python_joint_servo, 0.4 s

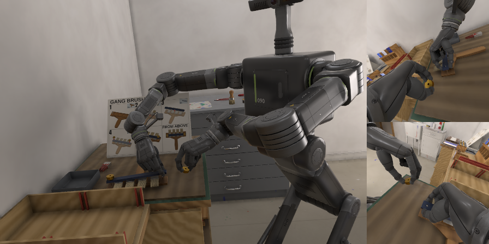R joints 89 51 -109 86 136 -51 -42, 447 -186 53, -36 20 -91, 48 88 0, 10, tips 15 30 124, 15 64 125, 7 45 62, -10 43 56, -22 42 51. L joints 78 10 -104 118 14 -88 111, 392 -104 78, 28 -25 -93, -94 12 -32, 17, tips 15 -31 124, 24 -61 125, 6 -64 126, -10 -43 56, -22 -42 51. Torso joints 329. Base. Camera 822 660 473, -48 -84 -25, -85 52 -10
right.servo_j([1.547, 0.893, -1.903, 1.500, 2.371, -0.890, -0.739])
right.gripper.move(0.010)
right.move_thumb(0.015, 0.030, 0.124)
right.move_index(0.015, 0.064, 0.125)
right.move_middle(0.007, 0.045, 0.062)
right.move_ring(-0.010, 0.043, 0.056)
right.move_little(-0.022, 0.042, 0.051)
left.servo_j([1.355, 0.167, -1.810, 2.058, 0.246, -1.533, 1.945])
left.gripper.move(0.017)
left.move_thumb(0.015, -0.031, 0.124)
left.move_index(0.024, -0.061, 0.125)
left.move_middle(0.006, -0.064, 0.126)
left.move_ring(-0.010, -0.043, 0.056)
left.move_little(-0.022, -0.042, 0.051)
torso.move(0.329)
base.move(0.000, 0.000, 0.000)

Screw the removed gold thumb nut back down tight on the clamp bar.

right.servo_j([1.532, 0.890, -1.900, 1.493, 2.369, -0.883, -0.749])
right.gripper.move(0.000)
right.move_thumb(0.016, 0.033, 0.124)
right.move_index(0.016, 0.061, 0.125)
right.move_middle(0.007, 0.044, 0.063)
right.move_ring(-0.010, 0.042, 0.057)
right.move_little(-0.021, 0.041, 0.052)
left.gripper.move(0.002)
left.move_thumb(0.016, -0.048, 0.118)
left.move_index(0.022, -0.055, 0.123)
left.move_middle(0.006, -0.054, 0.121)
left.move_ring(-0.011, -0.043, 0.056)
